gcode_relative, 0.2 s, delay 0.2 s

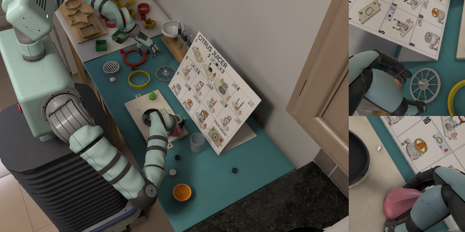R 408 -184 827, -3 1 -100, 94 34 -2, 56, tips 13 5 104, 18 73 106, 3 73 105. L 461 163 932, 0 0 -100, -77 64 0, 43, tips 12 -12 105, 17 -67 105, 3 -67 105. Base. Camera 33 -878 1999, 28 52 -81, 88 -48 -1

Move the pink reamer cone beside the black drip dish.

T1 G91 G1 X-0.2 Y-0.6 Z5.2 A0.0 B0.0 C0.0 S69.2
T1 M100 (thumb) -0.1 1.2 0.0
T1 M100 (index) -1.0 -1.0 0.1
T1 M100 (middle) 1.0 1.2 0.1
T2 G91 G1 X-5.0 Y4.7 Z-2.6 A0.0 B0.0 C0.3 S50.2
T2 M100 (thumb) -0.6 5.0 0.0
T2 M100 (index) 0.0 -4.7 -0.2
T2 M100 (middle) 0.0 -4.8 0.0
